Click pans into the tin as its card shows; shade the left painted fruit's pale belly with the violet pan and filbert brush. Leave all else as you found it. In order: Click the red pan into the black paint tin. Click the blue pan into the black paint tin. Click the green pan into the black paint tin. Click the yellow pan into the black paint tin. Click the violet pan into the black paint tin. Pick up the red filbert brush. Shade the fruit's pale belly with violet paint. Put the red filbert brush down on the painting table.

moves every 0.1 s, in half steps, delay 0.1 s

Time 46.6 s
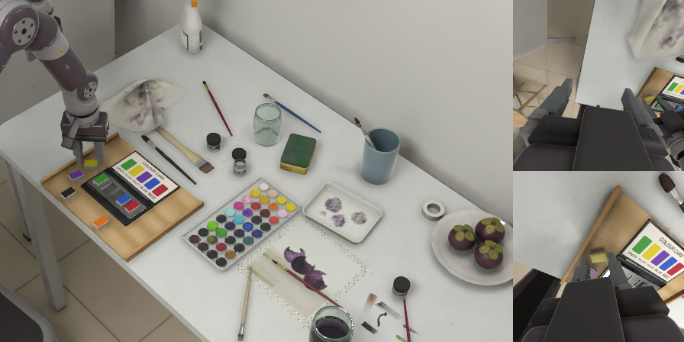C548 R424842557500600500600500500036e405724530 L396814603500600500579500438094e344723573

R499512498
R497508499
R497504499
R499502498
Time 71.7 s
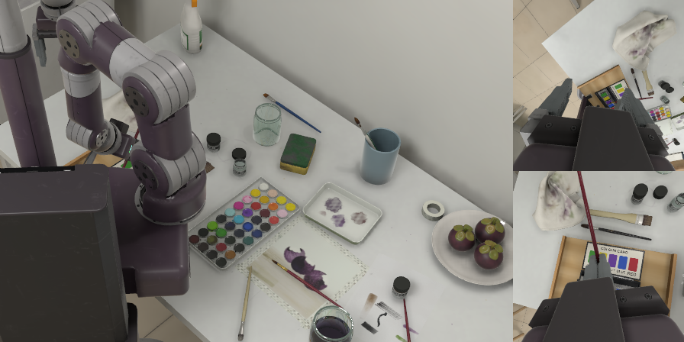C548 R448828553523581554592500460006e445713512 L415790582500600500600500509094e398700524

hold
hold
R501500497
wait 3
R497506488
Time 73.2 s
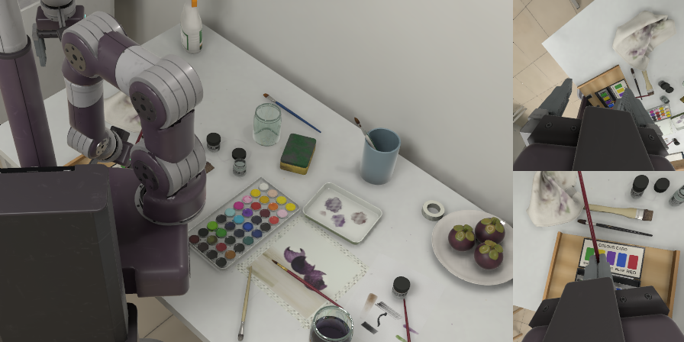C548 R449832551523581554592500460006e448717509 L415790582500600500600500509094e398699524

R490498488
R493500493
R504500502
R509500506
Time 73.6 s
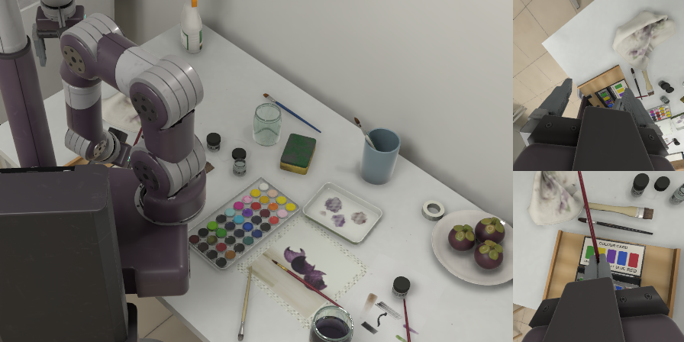C548 R448832550523581554592500460006e447717508 L415790582500600500600500509094e398699524

R509496506
R505482504
R504466499
R514458496502510499500
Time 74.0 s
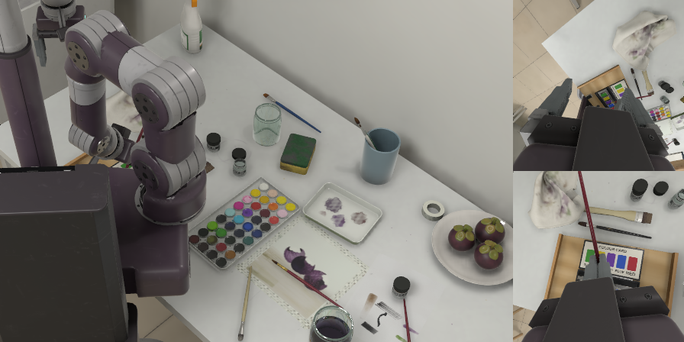C548 R449828551523581554592500460006e449714508 L415790583500600500600500509094e398699524

R529458493502522499500
R556472490500542500500
R584490483500560500500
R610500478501580497500
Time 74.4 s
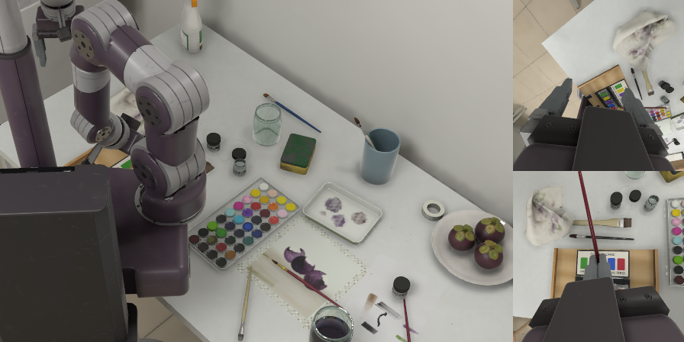C548 R461823550536581545577501436006e453709509 L415790582500600500600500509094e398699524

R627502472501594497500
R633502466499600498500e540502562 Le502500499
R632502464499600498500e556504564
R628502462501598497500e571508558
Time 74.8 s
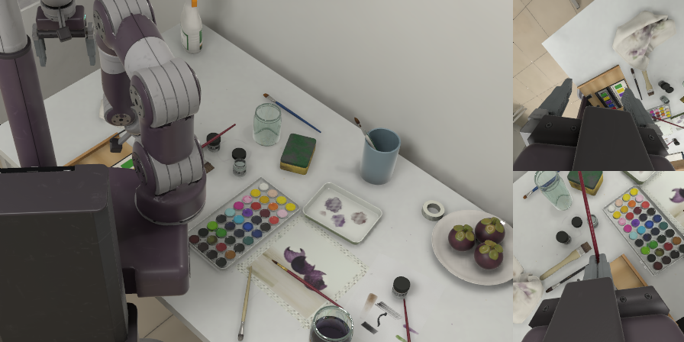C548 R488823544557582510517500402006e462709520 L415790582500600500600500509094e398699524

R623502458501596497500e585510550
R615502446501582497500e589508530
R608502432501568497500e589508511
R597500418501550497500e582504490
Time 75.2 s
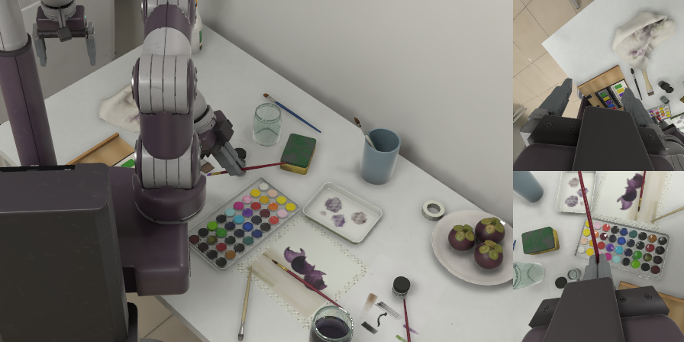C548 R513824534552582475457500410006e481711527 L415790583500600500600500509094e398699524

R589500406501536497500e576500470
R581500397499524498500e563504447 Le500502500
R573500395498516497500e551506436 Le499500503
R572500394498512497500
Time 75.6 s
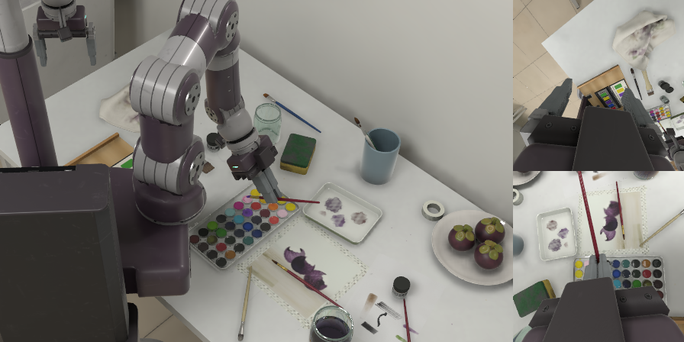C548 R532825513546582465440500420006e496711517 L415790582500600500600500509094e398699524

R569500398501510497500
R566500400499510498500
R558502410498510497500
R547512429498508497500
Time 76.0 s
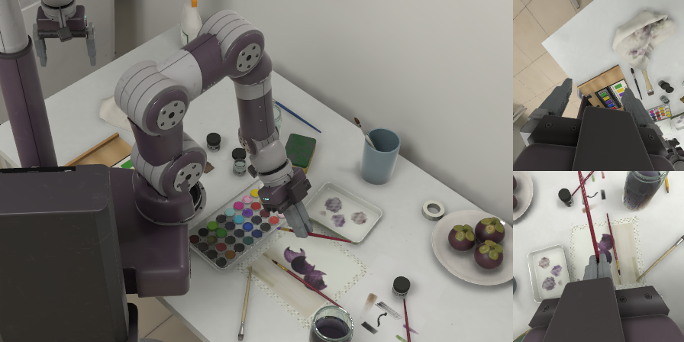C548 R546826493543582462434500425006e505712503 L415790582500600500600500509094e398699524

R530524452499506498500
R514526474
R505524490
R501518497
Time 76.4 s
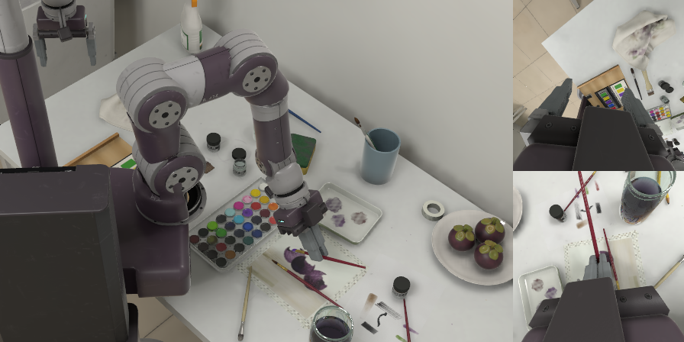C548 R551832486543581460432500427006e509718500 L415790582500600500600500509094e398699524

R497510499
R497506499
R499504498
R499502498
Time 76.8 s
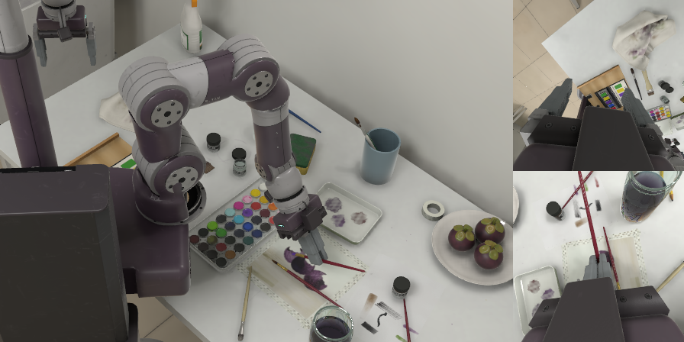C548 R551834486543581460432500427006e510720501 L415790582500600500600500509094e398699524

hold
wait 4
R497498499
hold
hold
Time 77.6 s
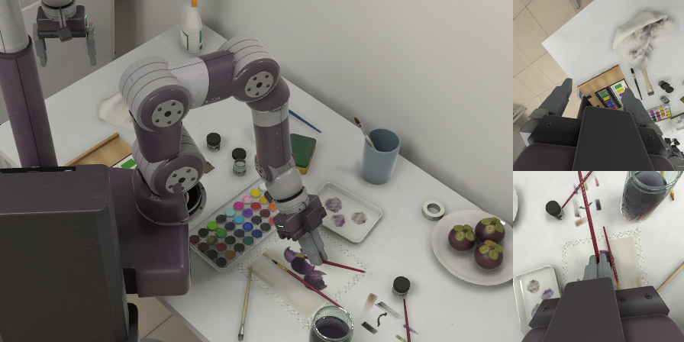C548 R551834486543581460432500427006e510720501 L415790582500600500600500509094e398699524

hold
R496506505
R493514512
R494516509
R497514502
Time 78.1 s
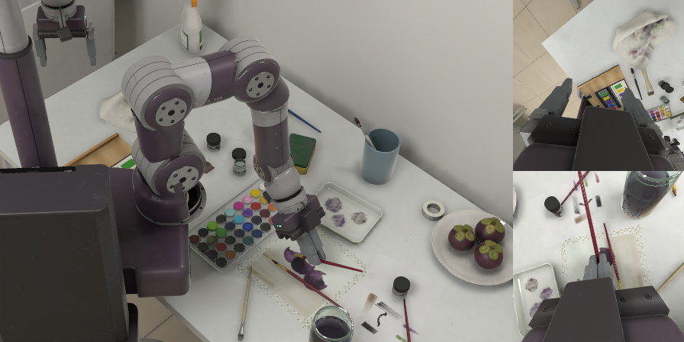C548 R550836488543581460432500427006e510722503 L415790582500600500600500509094e398699524

R497510499
R499504498
R501500494
R503500491499500498500e506502498
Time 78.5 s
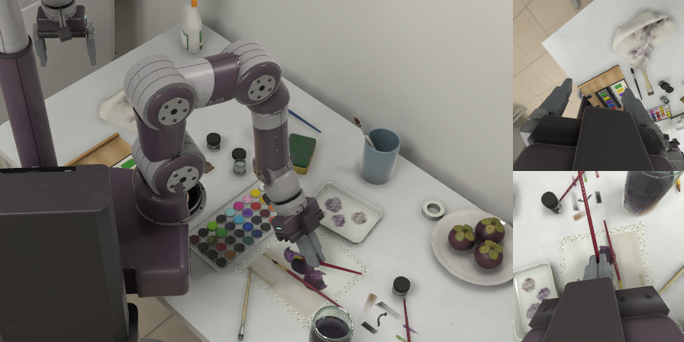C548 R550838488543581461432500427006e511723503 L415790582500600500600500509094e398699524

R508498495e507504503
R508498502e504504507
R509498506498500497500e505504508
R506498506
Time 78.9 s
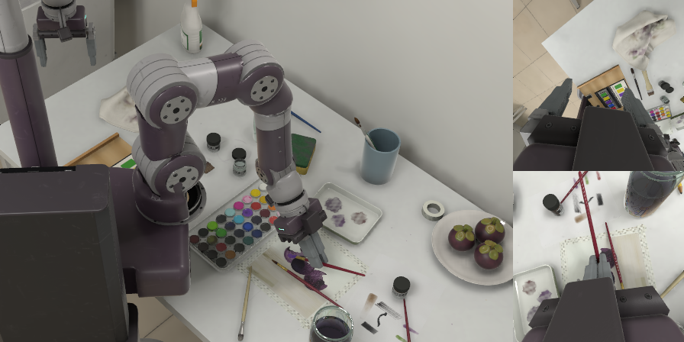C548 R552838488544580460432500427006e512724504 L415790582500600500600500509094e398699524

R499498503
R494498502499500498500
R489498502
R487500502499500498500
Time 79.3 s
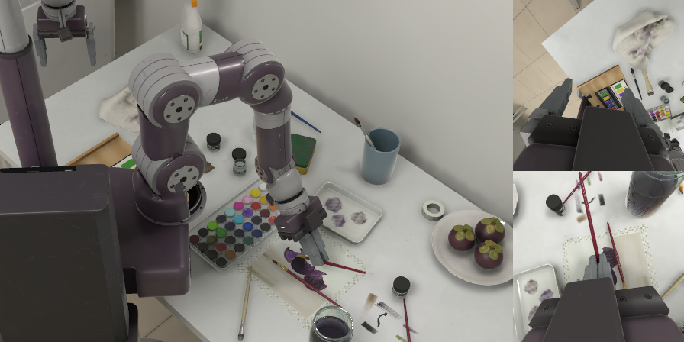C548 R551838489544580459432500427006e512724505 L415790582500600500600500509094e398699524

R488500503
R489500505
R491498504499500498500
R491498501
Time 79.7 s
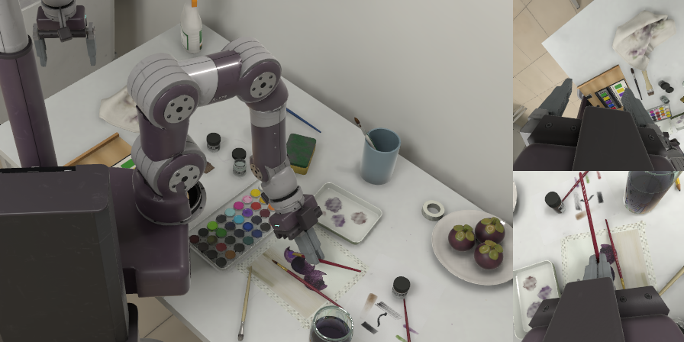C548 R549838490545579458432500427006e510725506 L415790582500600500600500509094e398699524

R493500497
R495500492497500499500
R496498486
R497498485
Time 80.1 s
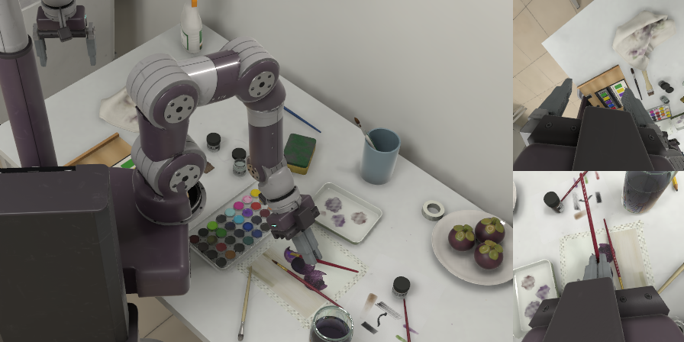C548 R548838489546578457432500427006e510725506 L415790582500600500600500509094e398699524

R500498486499500498500
R503498486
R506498487498500497500
R505498490
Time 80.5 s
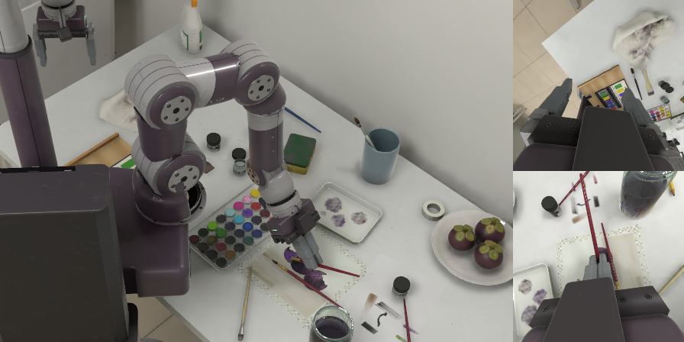C548 R549838486546577457432500427006e510725504 L415790582500600500600500509094e398699524

R505498497
R505498504499500498500
R499498510
R493498512499500498500
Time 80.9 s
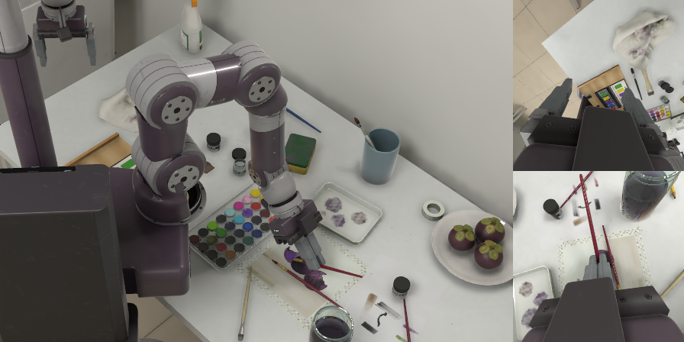C548 R550838487547577456432500427006e510726505 L415790582500600500600500509094e398699524

R493494507
R497488502
R499474498
R498464497e496468498 Le500502500
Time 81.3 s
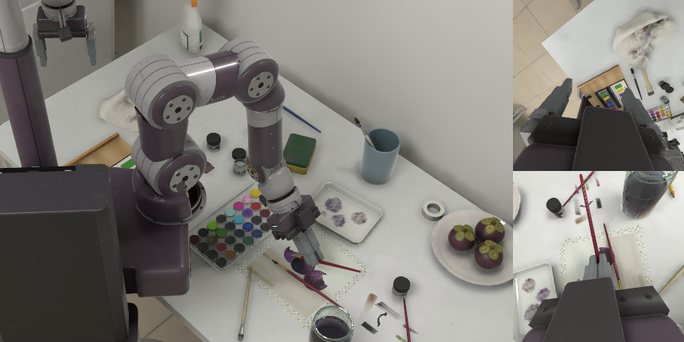C548 R550835488547576456432500427006e509723505 L415790582500600500600500509094e398699524

R498476497e501478502
R499490498e499494503
R499498498e498500501
Re498500501
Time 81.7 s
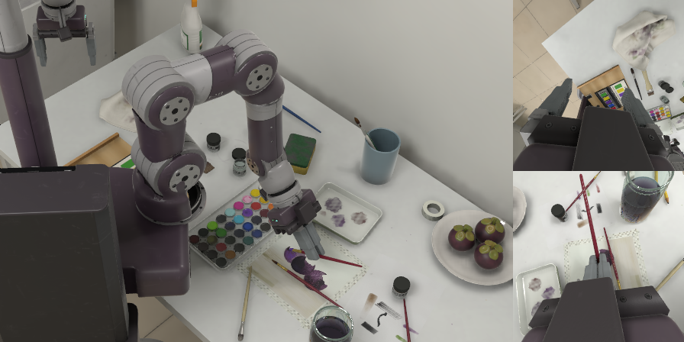C548 R549832488547576456432500427006e509720505 L415790582500600500600500509094e398699524

hold
hold
R492496513501502502500
R480494532506504506500
R464492559511510510500
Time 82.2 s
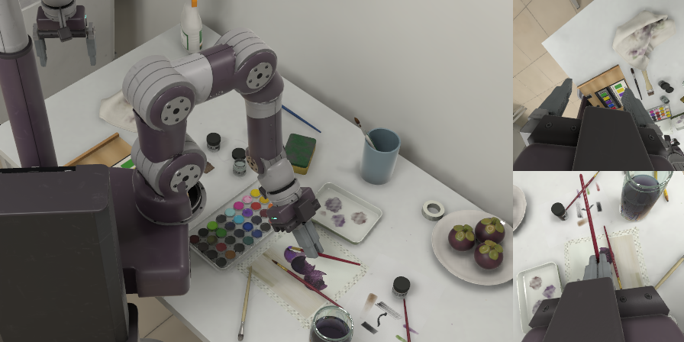C548 R548832492545578456431500428006e508719507 L415790582500600500600500509094e398699524

R450488585516516513500
R442486605519518519500
R437486612522520519500
R437486615523522521500
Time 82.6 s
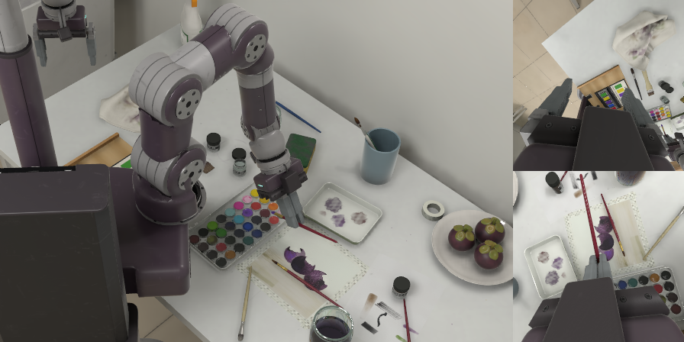C548 R536829513532587462422501437006e504713517 L415790583500600500600500509094e398699524

R438486617525522520500
R436486618525520517500
R439488619524518515500
R440494620520516513500
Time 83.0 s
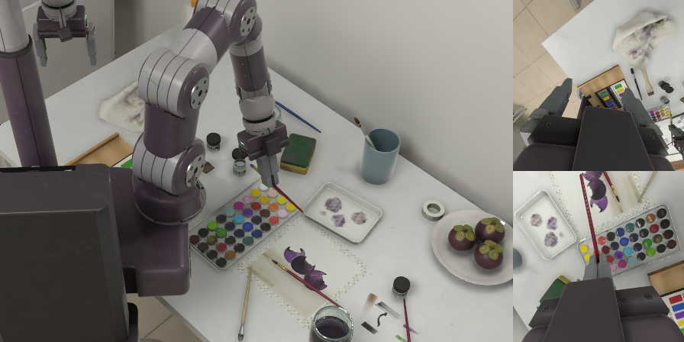C548 R523826538517595473414501449006e499709525 L415790582500600500600500509094e398699524

R441500622518514512500
R444504623517512511500
R447508620514510507500
R449514619510506505500
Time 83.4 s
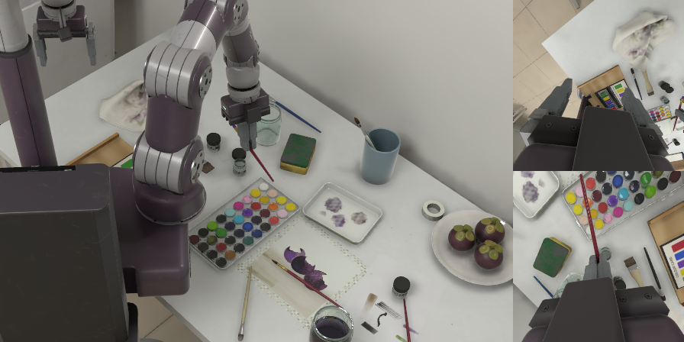C548 R511827564509598482410500457006e494713536 L415790583500600500600500509094e398699524

R450518618509504503500
R450522618509504503500
R452522617507504503500
R454522616507504503500
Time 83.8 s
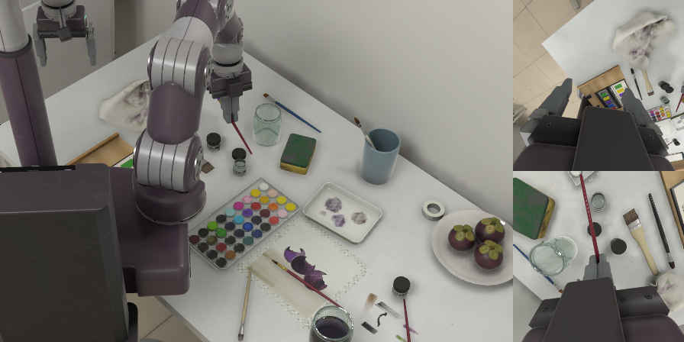C548 R500832590506599485408500460006e488726549 L415790582500600500600500509094e398699524

R458520604
R466520584506502501500e483558544 Le499504503
R474520562506502501500e485548536
R484524537e493540522
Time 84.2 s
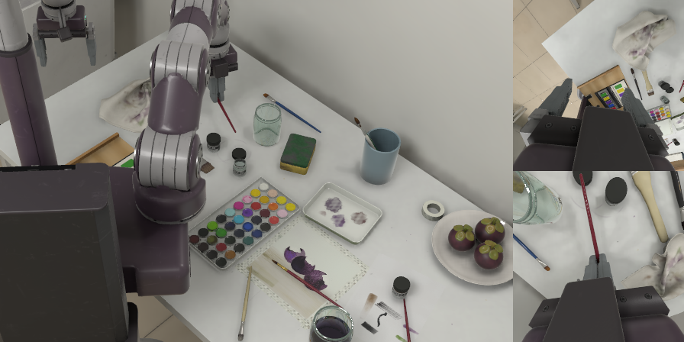C548 R493837608505599487408499462006e485739558 L415790583500600500600500509094e398699524

R492526517e496534512
R497528507
R498530501
R499530498
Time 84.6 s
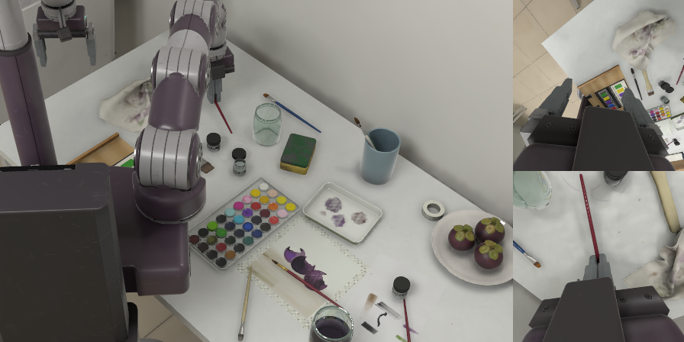C548 R492843611504599488408500462006e484746560 L415790582500600500600500509094e398699524

R499528498
R499520498
R499510498
R499502498
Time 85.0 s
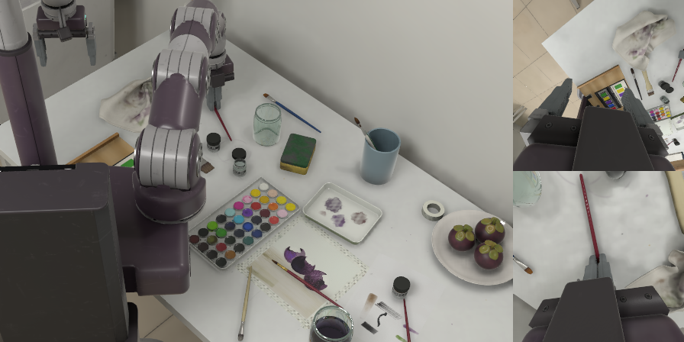C548 R492848611504599488408500462006e484750561 L415790582500600500600500509094e398699524

hold
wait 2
R499498498502500499514
hold
R501498497500500500500
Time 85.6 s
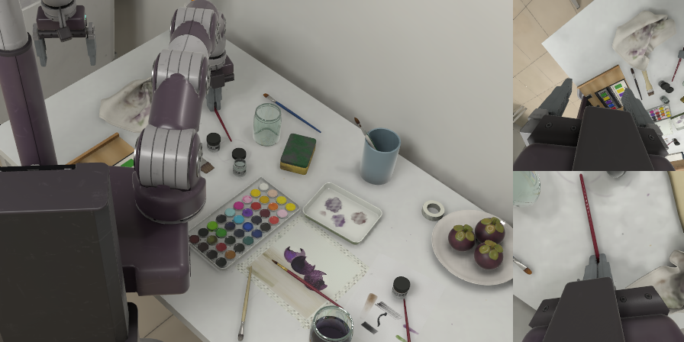C548 R492848611505599489408500462020e484749561 L415790582500600500600500509094e398699524

hold
hold
hold
R498490497
R498478497
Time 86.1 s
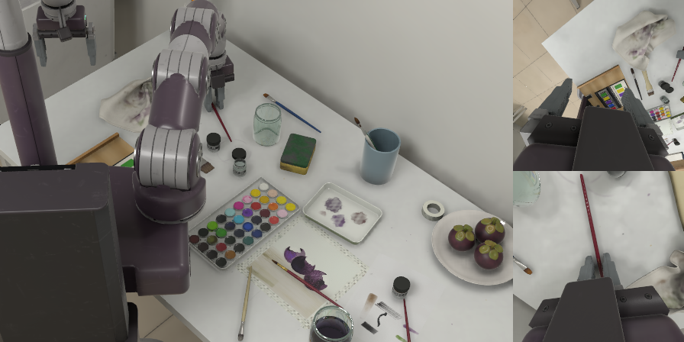C548 R492848611504599489408500462020e484749561 L415790582500600500600500509094e398699524

R498458494500500500540
R498436489500500500540
R496426476500500500540
R493432457500500500540
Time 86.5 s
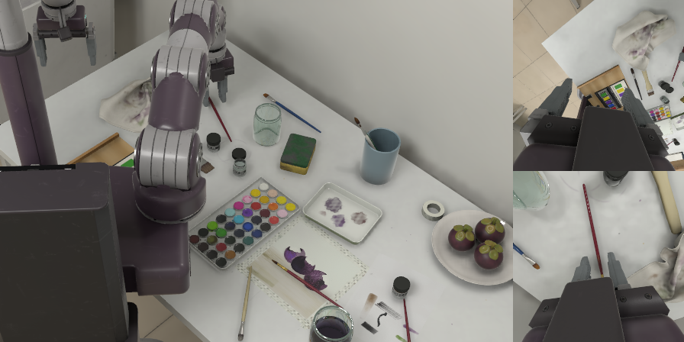C548 R492838609504599490408500462060e484737558 L415790583500600500600500509094e398699524

R494446451500500500534
R495458456
R496472469
R497486485
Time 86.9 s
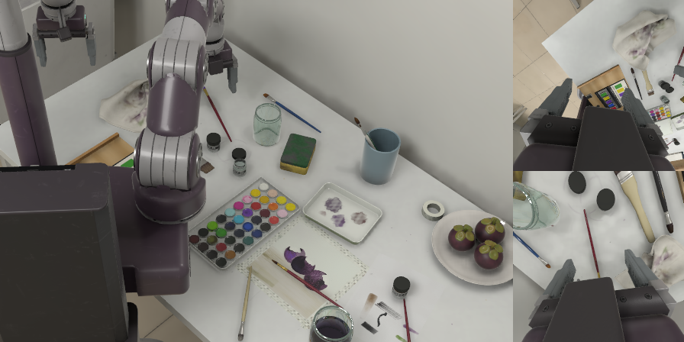C548 R491828600505599490408500462094e484725553 L415790582500600500600500509094e398699524

R498494494
hold
hold
hold
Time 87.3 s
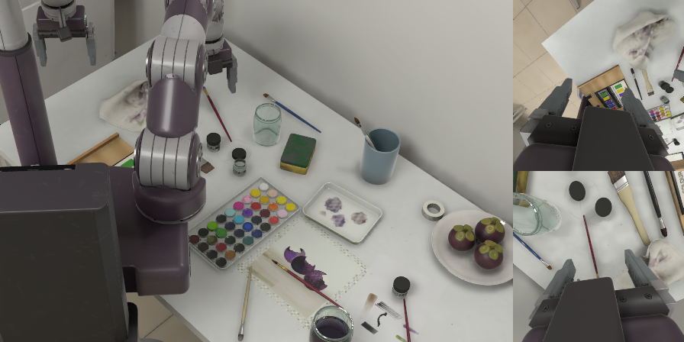C548 R491827599504599489408500462094e483724552 L415790583500600500600500509094e398699524

hold
hold
hold
hold
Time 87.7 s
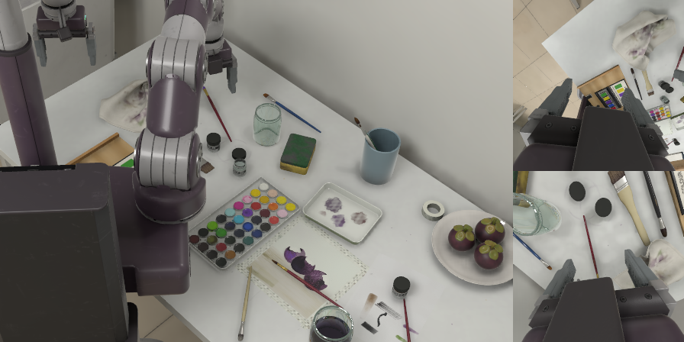C548 R491827599504599489408500462094e483724552 L415790582500600500600500509094e398699524

hold
hold
hold
hold
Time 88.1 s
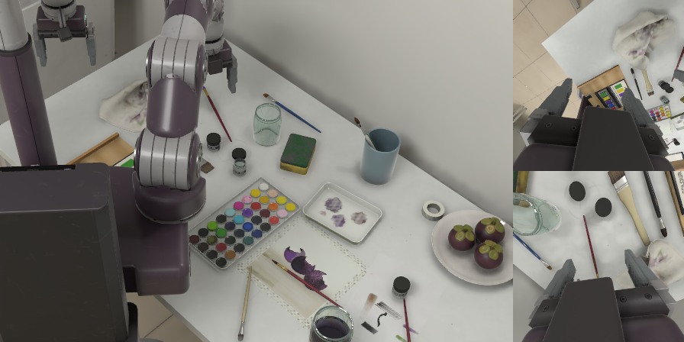C548 R491827599504599489408500462094e483724552 L415790582500600500600500509094e398699524

done
